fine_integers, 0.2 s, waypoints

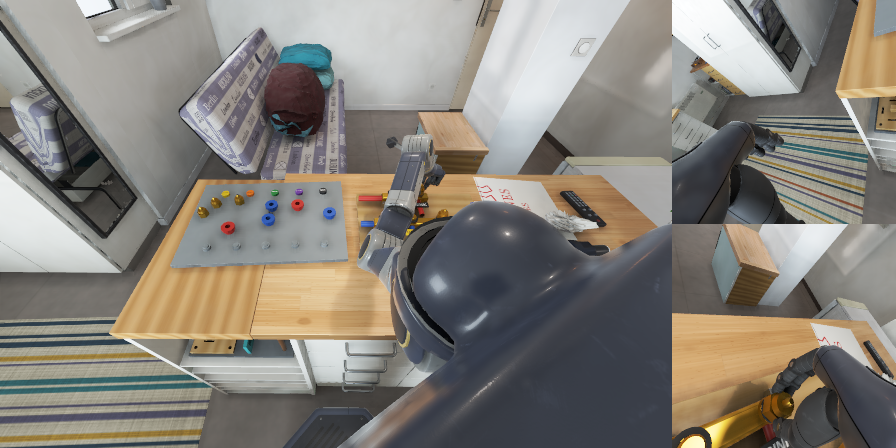R 362 -731 986, -1 -1 -100, -6 -100 1, 20, tips 7 29 124, 25 63 125, 9 65 125, -10 43 56, -22 42 51. L 422 329 1065, 0 0 -100, -100 0 0, 96, tips 15 12 123, 21 -106 124, 4 -106 125, -13 -107 122, -28 -104 102. Base. Head -45 48. Camera 90 -56 1550, 47 -47 -74, -71 -71 0
36186,-73055,98605,31327,-917,-83,2012,732,2892,12395,2469,6266,12498,855,6542,12543,-1007,4331,5560,-2189,4181,5058,42198,32905,106510,22200,-22202,-18,9600,1502,1201,12308,2111,-10567,12423,400,-10621,12530,-1255,-10690,12154,-2815,-10437,10222,0,0,0,-7839,8369

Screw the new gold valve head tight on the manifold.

36166,-73055,98726,31325,-1202,-52,490,2780,6289,10894,2134,4858,12011,557,4710,11715,-1046,4302,5557,-2142,4158,5091,42159,32917,106520,22203,-22203,-22,9600,1502,1199,12308,2110,-10567,12423,399,-10620,12530,-1255,-10691,12154,-2815,-10437,10222,-7,1,-5,-7830,8366
